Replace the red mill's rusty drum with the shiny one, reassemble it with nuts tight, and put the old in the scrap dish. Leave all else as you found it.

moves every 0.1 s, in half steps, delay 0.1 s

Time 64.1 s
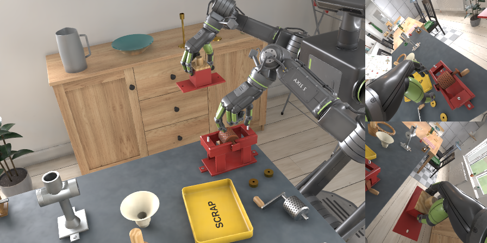C535 R503640532500600500406500465052t515512624i524579626m506579626r490542556l478541552e534621610 L524653464500600500597500525056t515488624i523418625m506418625r490460566l478461559e592630409

L487508540502482501500
L497504518
hold
hold
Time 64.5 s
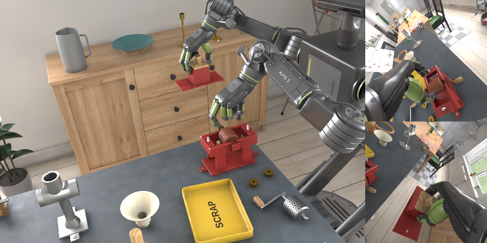C535 R502640534500600500406500465052t515512624i524579626m506579626r490542556l478541552e535622612 L521654471500600500593500536056t515488624i523418625m506418625r490460566l478461559e584628417

hold
hold
hold
R502496497 L502498497
hold
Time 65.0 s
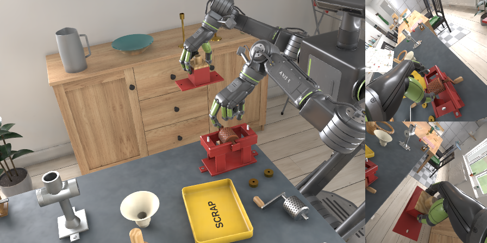C535 R502640534500600500406500465052t515512624i524579626m506579626r490542556l478541552e535622612 L521654471500600500593500535056t515488624i523418625m506418625r490460566l478461559e584628417

L504498498
hold
hold
L502518501
L500540500
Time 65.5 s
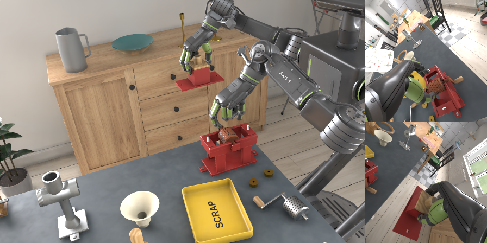C535 R502640533500600500406500465052t515512624i524579626m506579626r490542556l478541552e535622612 L521654471500600500594500535056t515488624i523418625m506418625r490460566l478461559e584628417

L500552500
L501552498
L503542500
L503528500e502508497
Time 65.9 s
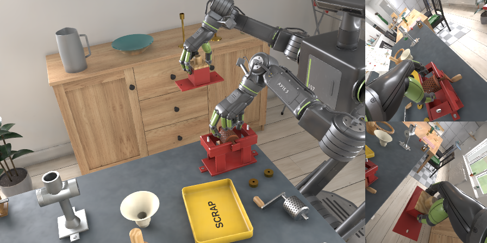C535 R502640533500600500406500465052t515512624i524579626m506579626r490542556l478541552e535622612 L521665471500600500594500535056t515488624i523418625m506418625r490460566l478461559e584634416

L503514500e501504498
Le502500497
hold
Lt500493500i500506500m500506500
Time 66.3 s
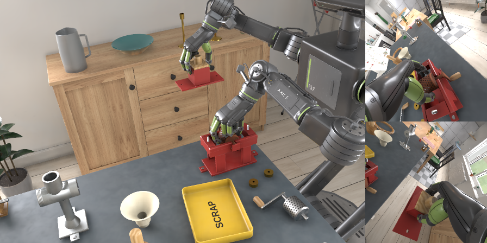C535 R502640533500600500406500465052t515512624i524579626m506579626r490542556l478541552e535622612 L521669471500600500594500535056t515488624i523418625m506418625r490460566l478461559e584636415

Lt500487500i500512500m500512500
Li500512500m500512500
Lt500502500i500509500m500505500
Lt501491498i500503499m500504498r500500499l501500499
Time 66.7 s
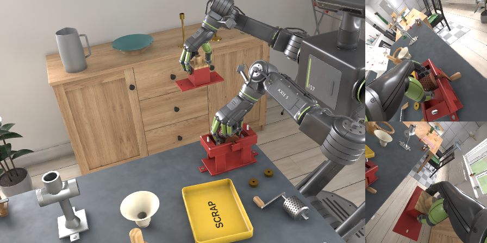C535 R502640533500600500406500465052t515512624i524579626m506579626r490542556l478541552e535622612 L521669471500600500594500535043t515483625i524425626m506425626r490460566l478461559e584635415

Lt501480496i499506498m500507497r500500497l501500497
Lt502471493i499509497m500510496
Li499511498r500500497
Li499513498m499514496r500500497l501500498
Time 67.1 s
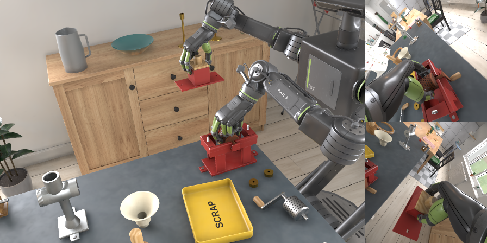C535 R502640533500600500406500465052t515512624i524579626m506579626r490542556l478541552e535622612 L521669471500600500594500535042t515482624i524425625m506425625r490460564l479461557e584635415

Ll501500498
Lr500500497l500500498
L503494500r500500497l500500498
L503478500
